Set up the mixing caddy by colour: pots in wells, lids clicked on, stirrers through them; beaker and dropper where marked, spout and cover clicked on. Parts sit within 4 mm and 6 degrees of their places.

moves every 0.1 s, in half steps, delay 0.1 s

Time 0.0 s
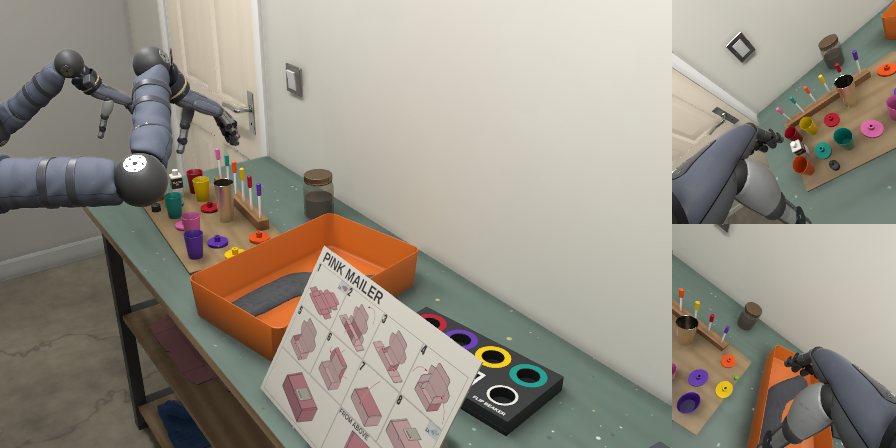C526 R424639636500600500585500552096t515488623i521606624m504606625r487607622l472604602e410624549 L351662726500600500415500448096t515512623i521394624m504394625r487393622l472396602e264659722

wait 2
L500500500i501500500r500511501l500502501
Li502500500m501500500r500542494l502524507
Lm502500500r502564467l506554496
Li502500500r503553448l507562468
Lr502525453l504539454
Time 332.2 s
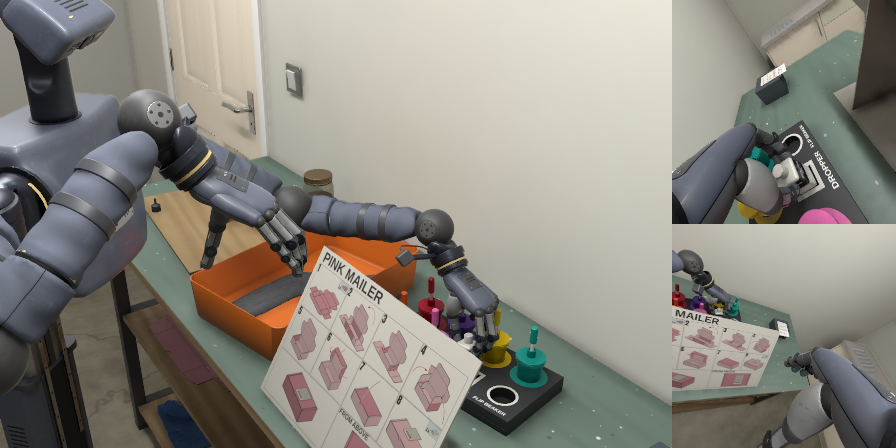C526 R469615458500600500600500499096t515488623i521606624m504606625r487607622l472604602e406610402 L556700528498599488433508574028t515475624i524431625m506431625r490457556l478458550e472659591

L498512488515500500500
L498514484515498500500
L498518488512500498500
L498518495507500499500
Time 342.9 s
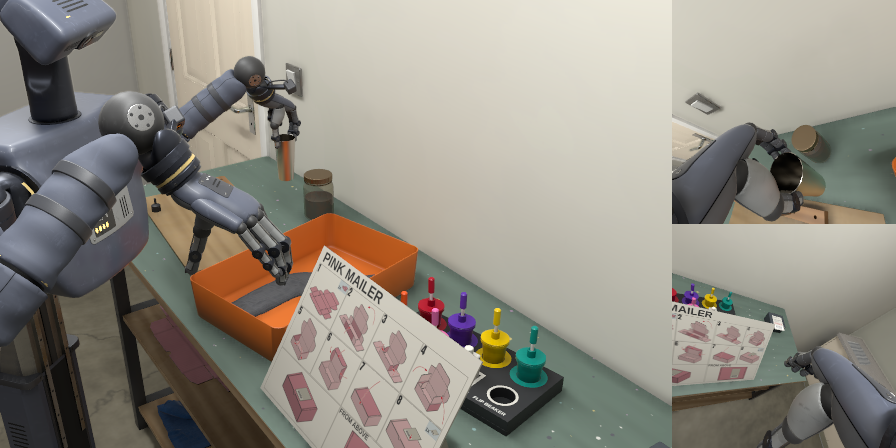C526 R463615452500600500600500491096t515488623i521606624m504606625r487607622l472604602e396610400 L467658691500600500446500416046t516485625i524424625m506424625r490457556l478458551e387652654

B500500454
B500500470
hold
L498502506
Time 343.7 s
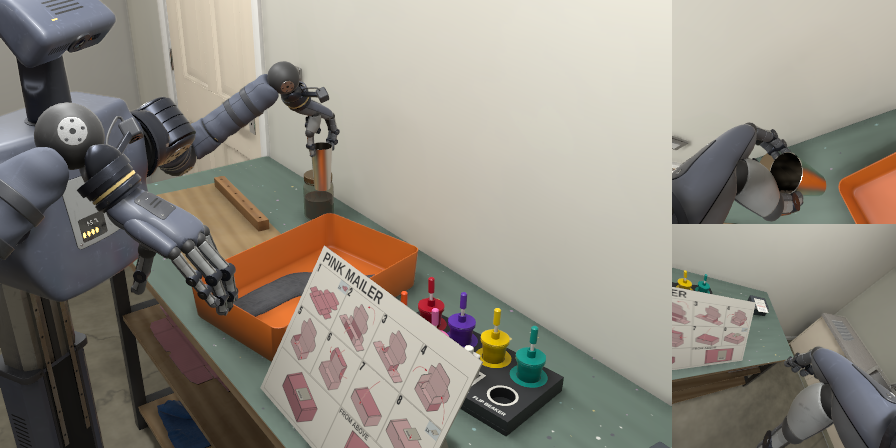C526 R450615440500600500597500478096t515488623i521606624m504606625r487607622l472604602e376610398 L487658676500600500435500424046t515485625i524424625m506424625r490457556l478458551e403652651

Le511514494
Le526532485
Le535542478
Le539542475
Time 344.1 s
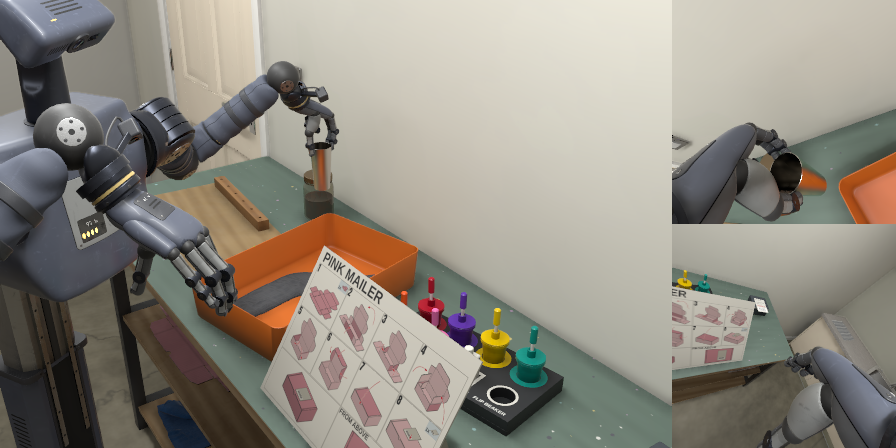C526 R450615440500600500597500478096t515488623i521606624m504606625r487607622l472604602e376610398 L487658676500600500435500424046t515485625i524424625m507424625r490457556l478458551e405655649

Le539538475
Le541534474
Le541532476
hold
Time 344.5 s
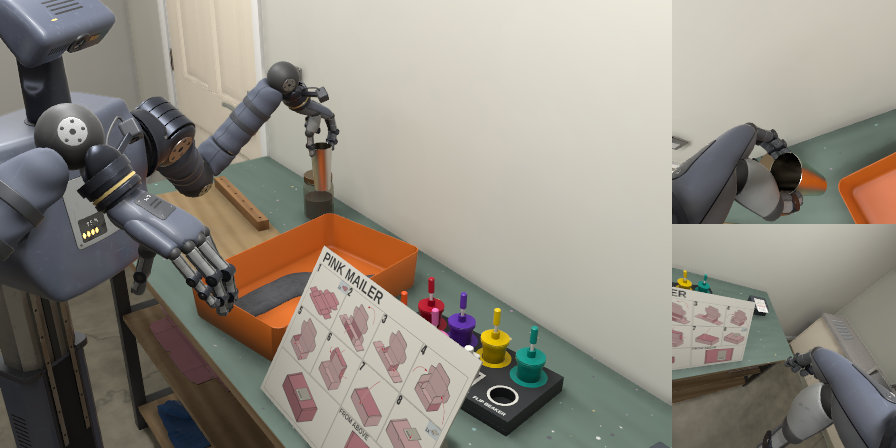C526 R450615440500600500597500478096t515488623i521606624m504606625r487607622l472604602e376610398 L487658676500600500435500424046t515485625i524424625m507424625r490457556l478458551e414664644

hold
hold
hold
L511492479500504500500
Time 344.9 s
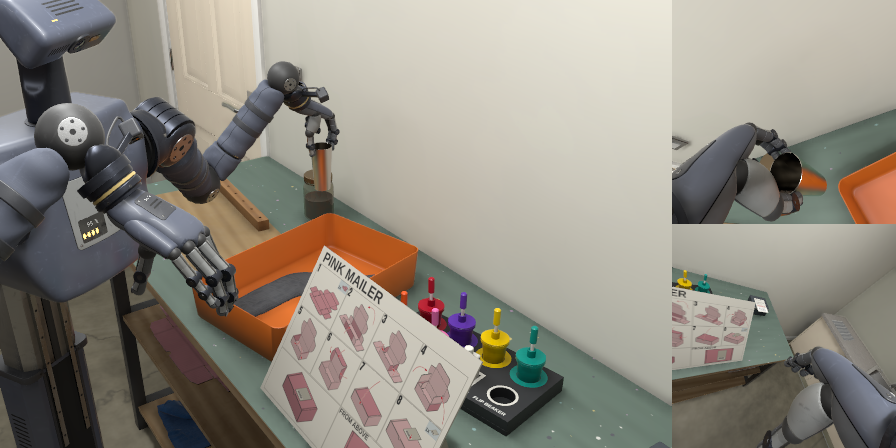C526 R450615440500600500597500478096t515488623i521606624m504606625r487607622l472604602e376610398 L487658676500600500435500424046t515485625i524424625m507424625r490457556l478458551e417666642

L527488453500510500500
L540488428500514500500e517490505
L549492412500518500500e522488505
L552494405500520500500e532490503
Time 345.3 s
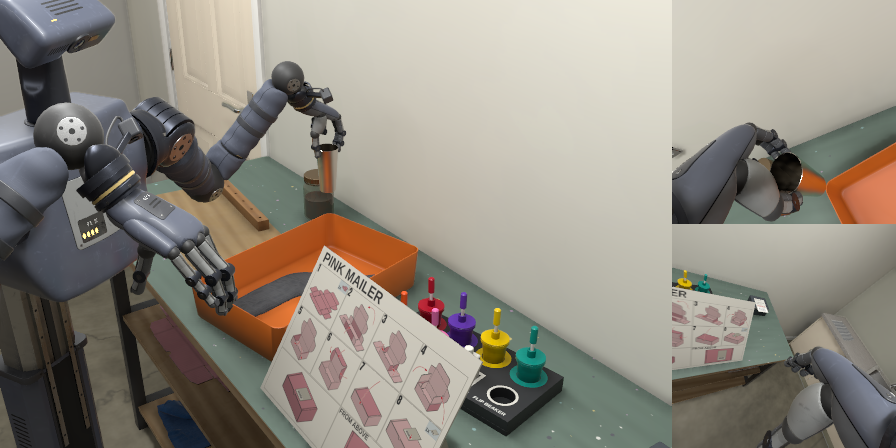C526 R450615440500600500597500478096t515488623i521606624m504606625r487607622l472604602e376610398 L492656667500600500430500428046t515485625i524424625m507424625r490457556l478458551e419665643

L552496403500522500500e538490503
L552498403498524499500t502485498
L552498403498524499500
L553498401498524499500
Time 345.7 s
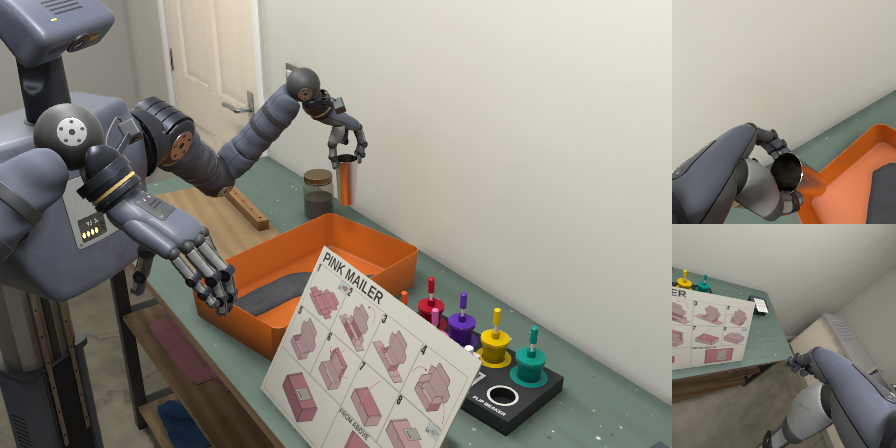C526 R450615439500600500597500478096t515488623i521606624m504606625r487607622l472604602e376610398 L504655646500600501420500441046t515485625i524424625m507424625r490457556l478458551e427662643

L551498400498524499500
L551498400498526499500e550468506
L551498400500526500500
L551498400498528499500
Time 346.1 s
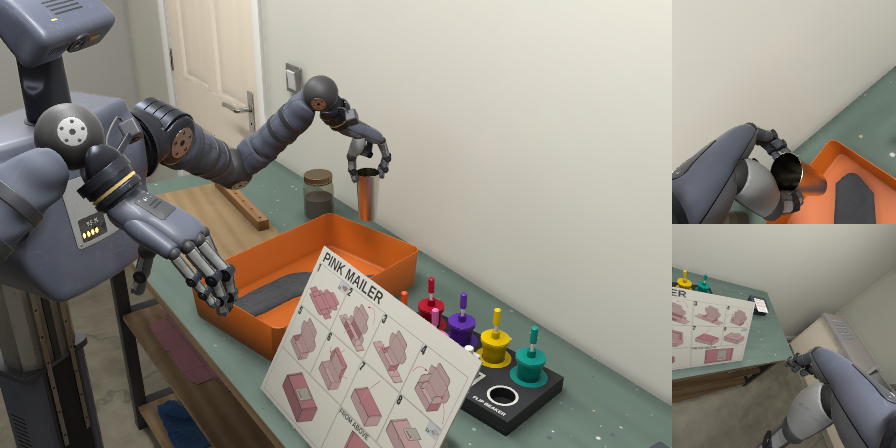C526 R450615439500600500597500478096t515488623i521606624m504606625r487607622l472604602e376610398 L515655624500600500410500457046t516485625i524424625m507424625r490457556l478458551e438657644

L551498400498528499500
L551498400498528499500
L550496399499528497500
L546496407499526497500
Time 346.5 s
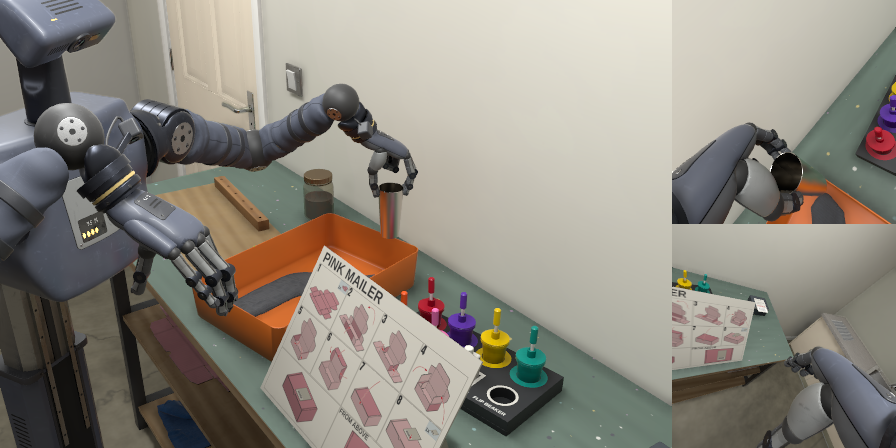C526 R450615440500600500597500478096t515488623i521606624m504606625r487607622l472604602e376610398 L526655602499600501403499476046t516485625i524424625m507424625r490457556l478458551e451645645

L543498414496522498500
L544498412496524498500
L547498405498526499500
L550498398498528499500
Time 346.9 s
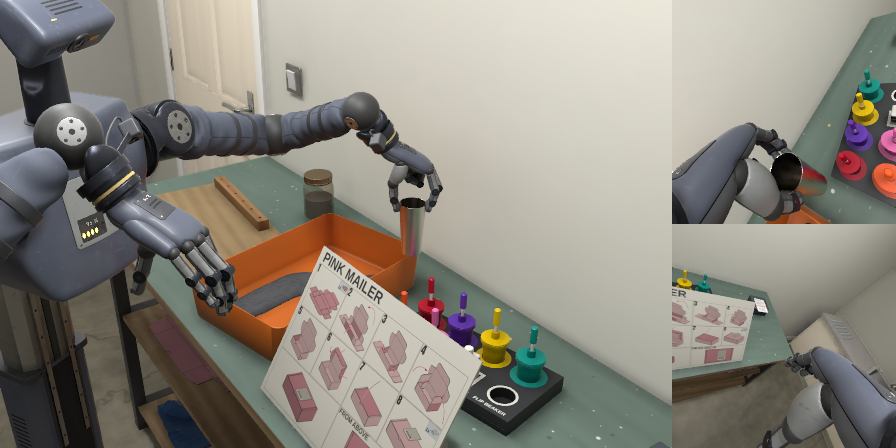C526 R450615440500600500597500478096t515488623i521606624m504606625r487607622l472604602e376610398 L536655583499600501400499494046t516485625i524424625m507424625r490457556l478458551e464638639

L549498395498528499500
L549498397499528497500
L546496398499526497500
L546500398498526499500
